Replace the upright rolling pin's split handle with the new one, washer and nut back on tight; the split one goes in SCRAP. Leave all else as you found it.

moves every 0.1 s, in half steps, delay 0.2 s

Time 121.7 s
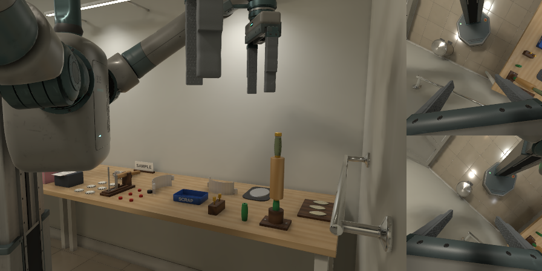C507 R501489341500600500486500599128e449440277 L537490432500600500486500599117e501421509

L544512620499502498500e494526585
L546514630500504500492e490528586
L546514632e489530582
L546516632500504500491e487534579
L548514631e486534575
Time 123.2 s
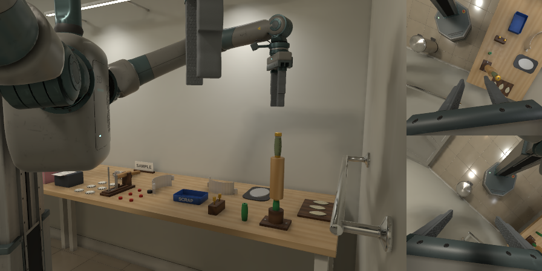C507 R501489341500600500486500599128e449441277 L567500509499600499493501600059e494440551

L542542613
L527558582502502499500e510536509
L515566550
L505562521
L500550506
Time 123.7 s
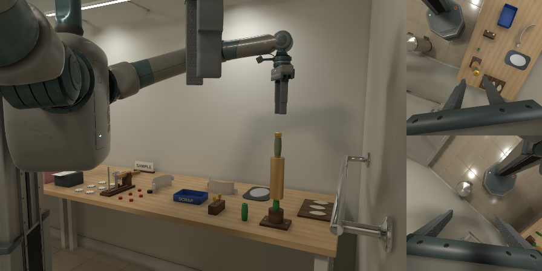C507 R501489341500600500486500599128e449441277 L576508531500600499495501600050e494448556

L498534501
L496522501
L498512501
L498504501
hold
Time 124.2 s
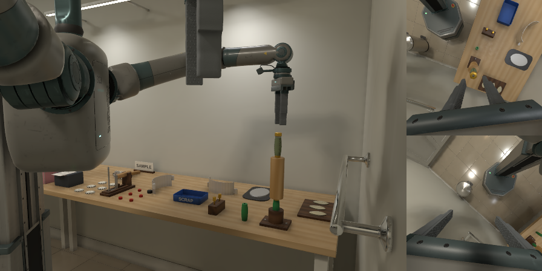C507 R501489341500600500486500599128e449441277 L577517533500600500495500600050e495453558

hold
hold
hold
L496496501
L494496500
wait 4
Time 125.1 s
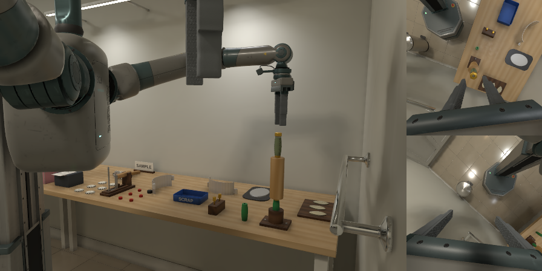C507 R501489341500600500486500599128e449441277 L576518533500600500495500600050e495453558

L492510501500498500496
L487524500500498500494
L485538499
L487542500
L492540501
L494532502
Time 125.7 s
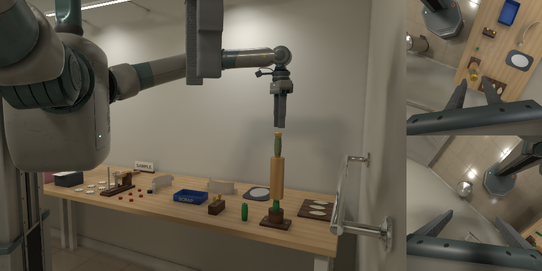C507 R501489341500600500486500599128e449441277 L575521532500600500494500600044e494454559

L496520501
L498510501
L497504499
hold
L496500499500500500460
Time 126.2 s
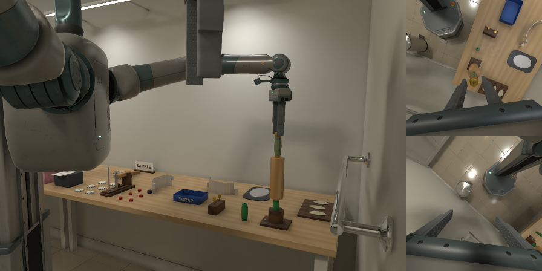C507 R501489341500600500486500599128e449441277 L574527533500600500494500600044e494457561

L496498501500500500460
L496498501500500500461
hold
L498498501
hold
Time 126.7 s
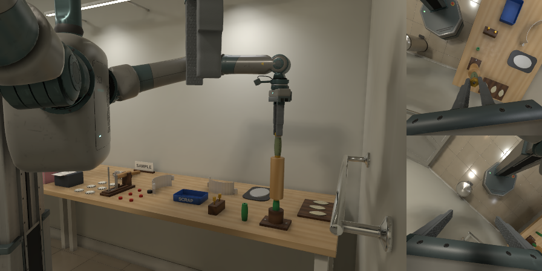C507 R501489341500600500486500599128e449441277 L574527532500600500494500600023e494458561

hold
L496498501500454500500e501494496
L496498501500406500500
L496498501500370500500
L498498501500358500500e502482489
L499498503500356500500
